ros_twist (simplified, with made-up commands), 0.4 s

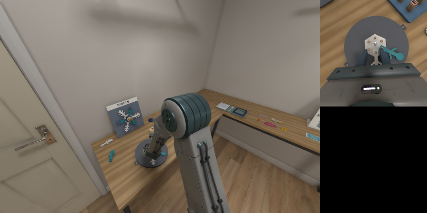R 490 201 857, 59 10 -80, 18 -98 0, 36. Base. Head -1 31. Camera 14 148 1502, 86 -2 -51, -2 -100 0

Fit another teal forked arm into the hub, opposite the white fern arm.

twist: {linear: {x: -0.042, y: 0.187, z: 0.042}, angular: {x: 0.03, y: -0.07, z: -0.02}}
gripper: {position: 0.036}
cmd_vel: {linear: {x: 0.000, y: 0.000}, angular: {z: 0.000}}
head: {pan: 0.00, tilt: 0.00}
